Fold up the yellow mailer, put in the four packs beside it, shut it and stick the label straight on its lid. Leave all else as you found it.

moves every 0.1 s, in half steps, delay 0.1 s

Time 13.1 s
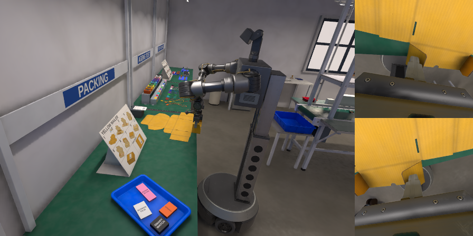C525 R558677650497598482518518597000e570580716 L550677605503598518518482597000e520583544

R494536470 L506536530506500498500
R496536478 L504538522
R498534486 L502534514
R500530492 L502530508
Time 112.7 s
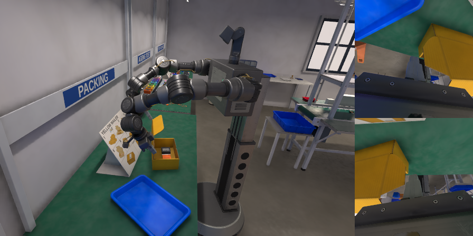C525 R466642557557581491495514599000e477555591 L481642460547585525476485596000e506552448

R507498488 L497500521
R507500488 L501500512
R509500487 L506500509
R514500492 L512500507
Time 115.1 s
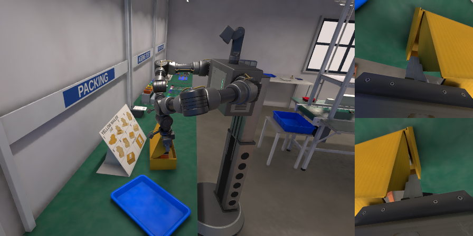C525 R490654541515598485488517598000e475562607 L498654483510598519483483597000e519557425

R515534502494500541500 L515534502494500541500
R511534501494500541500 L511534501494500541500
R509534502494500539500 L511532501494500541500
R507530502493500537500 L508530500494500539500e517546487
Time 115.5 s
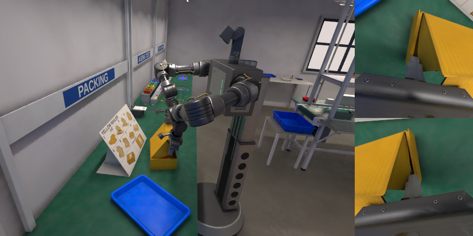C525 R493661541486597481483517597000e476567604 L501661484481597515488483598000e524564420

R503526505495500535500 L505522495495500535500e523542486
R502518508497500521500 L508496477497500521500e534510471
R498510509 L513462462500496506500e536474466
R498510507501500502500 L510430468500480492500e495428495
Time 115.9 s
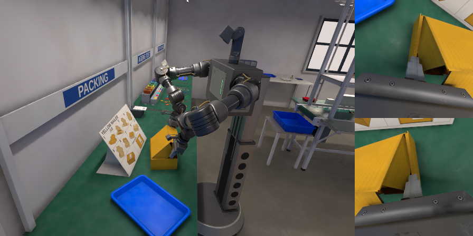C525 R493665542468592478480516597000e477572597 L503663481463592512491484598000e529571416

R497514505 L507414486499460482500e450398538
R497518505 L501404498497440474500e430374570
R497518505 L499404504496428468540e436370581
R499518502e502508499 L496410516497422464540e450380584
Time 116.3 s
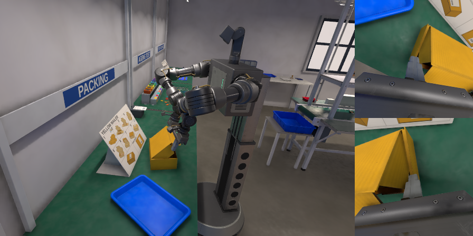C525 R493667543467592477480517597000e477575598 L504646478472596503461486591000e524554420

R501522502 L495420530497420464540
R501524502 L491442552499418463540
L486468574499418463540
L483490585499420463540
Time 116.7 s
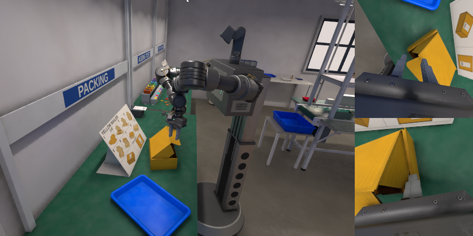C525 R493667542466591477480517596000e477574598 L504632486497600494418502557044e515535436

L481500592499420465540
L482512589500426467534
L480522582500432469500
L479536561500448475500e474548544
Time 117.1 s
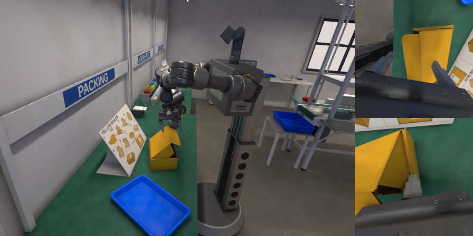C525 R493667543466591477480517596000e477574598 L501633504524597498403524508099e506538452

L478548535500464484500e483544529
L485540514500480492500
hold
L496504499
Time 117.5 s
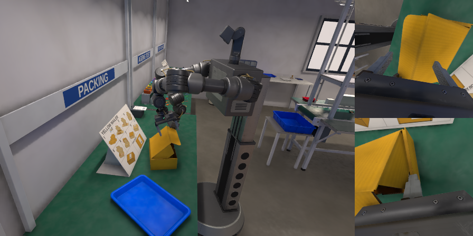C525 R493667543466591476480517596000e477575598 L498640511534594505407534486099e502547459

hold
hold
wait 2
L495502497
L493502498
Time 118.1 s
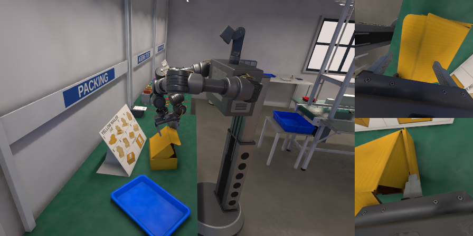C525 R493667543466591476480517596000e477575598 L498640511533594505407533486099e502548459

hold
hold
hold
L498518501500498508488
L499534502498498515500
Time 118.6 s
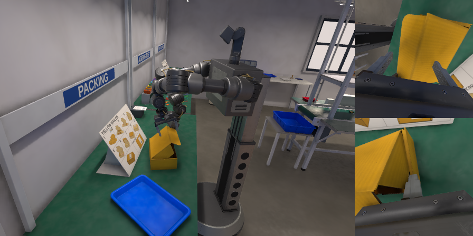C525 R493667543466591476480517596000e477575598 L498640510533594505407533486099e502548458

L501544504496498518500
L499542504496498518490
L499530502498498515500
L498516499499498513494
